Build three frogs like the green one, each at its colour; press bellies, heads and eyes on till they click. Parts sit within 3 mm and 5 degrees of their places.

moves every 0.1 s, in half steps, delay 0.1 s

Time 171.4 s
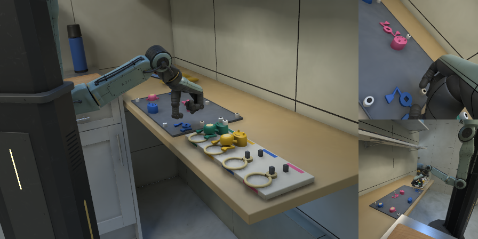C521 R501614546499600497573502569023t522527629i523586630m508552589r487549579e404577496

R497522505
R500510500
hold
hold
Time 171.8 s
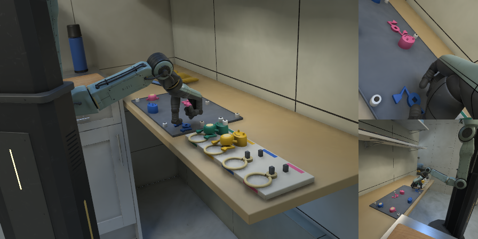C521 R500620548499600498569502573023t522527629i523586630m508552589r487549579e403577496

R500512500501500498500
R500524500
R499528502
R499524502t500502500i500498500
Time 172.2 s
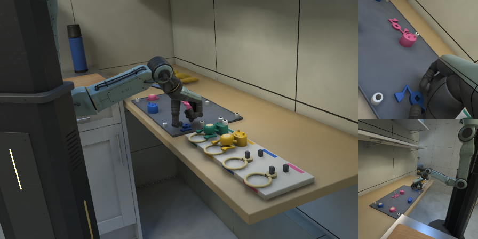C521 R500623548499600499569501573023t522527629i523586630m508552589r487549579e403577495

R500514500t500505500i500495500
R498506499
R498506499i500496501
Rt500502500i500495501
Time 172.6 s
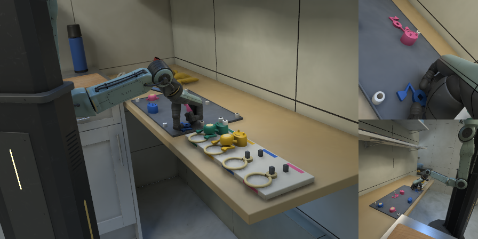C521 R500625549500600499569501572018t522531629i523583630m508552589r487549579e402577495

R497506498
R495506497499498502500t500502500i500495501
Rt500503500i501495500
Rt500498500i500499500
